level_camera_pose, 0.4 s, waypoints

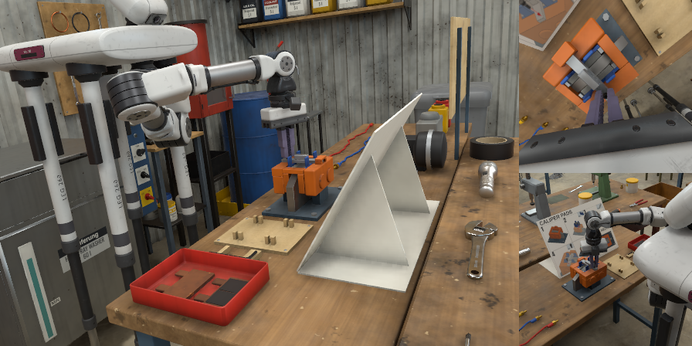R 46 263 1077, 1 100 -1, -85 0 -52, 9. Base. Camera 400, -3 28 96, 99 11 0
R511566519501600499415500448009 B500500500

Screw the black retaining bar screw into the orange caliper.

R511566519500600500410500544000
